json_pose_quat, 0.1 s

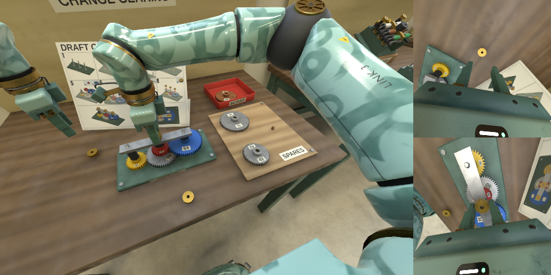R 530 11 103, 0 0 -100, 100 -7 0, 30. L 627 233 124, 0 0 -100, 94 35 0, 42. Base. Camera 218 -27 412, 62 -23 -75, -35 -94 0
{"right": {"position": [0.530, 0.011, 0.103], "rotation": [0.002, -0.732, -0.681, 0.002], "gripper": 0.030}, "left": {"position": [0.627, 0.233, 0.124], "rotation": [0.000, -0.572, -0.820, 0.001], "gripper": 0.042}, "base": [0.000, 0.000, 0.000]}

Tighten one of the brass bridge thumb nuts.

{"right": {"position": [0.530, 0.011, 0.104], "rotation": [0.001, -0.876, -0.483, 0.004], "gripper": 0.015}, "left": {"position": [0.626, 0.234, 0.124]}}
